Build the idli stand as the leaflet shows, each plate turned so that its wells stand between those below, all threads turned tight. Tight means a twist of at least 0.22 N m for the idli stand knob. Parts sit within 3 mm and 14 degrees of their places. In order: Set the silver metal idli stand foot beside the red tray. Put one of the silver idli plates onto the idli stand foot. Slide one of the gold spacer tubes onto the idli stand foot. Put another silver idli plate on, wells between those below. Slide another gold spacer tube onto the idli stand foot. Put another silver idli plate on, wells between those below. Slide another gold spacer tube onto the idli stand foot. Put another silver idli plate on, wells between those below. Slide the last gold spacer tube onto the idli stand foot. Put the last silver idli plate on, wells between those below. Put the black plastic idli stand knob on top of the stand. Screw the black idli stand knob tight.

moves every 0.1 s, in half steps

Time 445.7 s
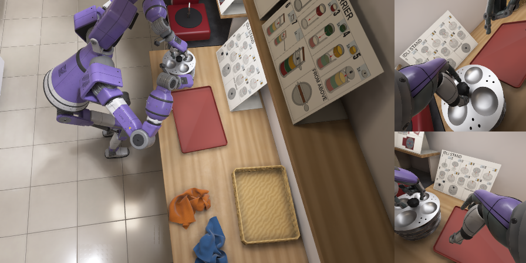C564 R503841483489591539596500527052t514501625i515592626m506544574r490540566e457843403 L497850529499600500400499509028t515483624i515424625m506457574r490460566e446798602

L500498500500392500500e540460413
L502500501502394501500
L500500500503398500500
L498500499503436500500
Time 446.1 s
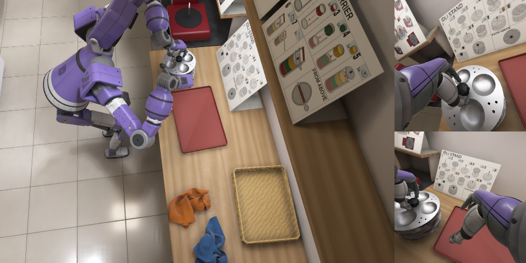C564 R503841483489591539596500527052t514501625i515592626m506544574r490540566e457843403 L498850529500600499423500436028t515483624i515424625m506457574r490460566e454793584

L498500499502476501500
hold
hold
L498500499
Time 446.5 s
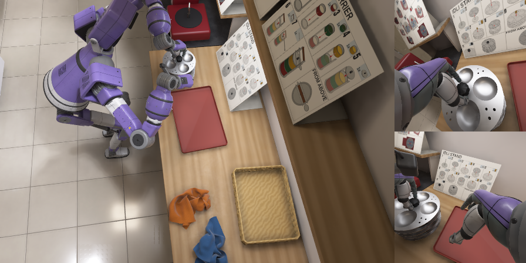C564 R503841483489591539596500527052t514501625i515592626m506544574r490540566e457843403 L497850529500600500430500428028t515483624i515424625m506457574r490460566e455793581

hold
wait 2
L500502500t500495500i500505500
hold
L500502500i500505500
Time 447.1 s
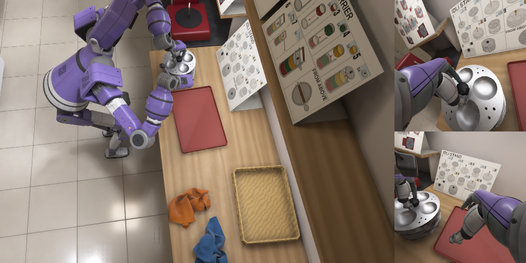C564 R503841483489591539596500527052t514501625i515592626m506544574r490540566e457843403 L497850529500600500430500428023t516480624i515427626m506457574r490460566e455793581

Lt500496500i500505500
Li500505500
L500502500t500497500i500505500
L500504500t499500500i500502500
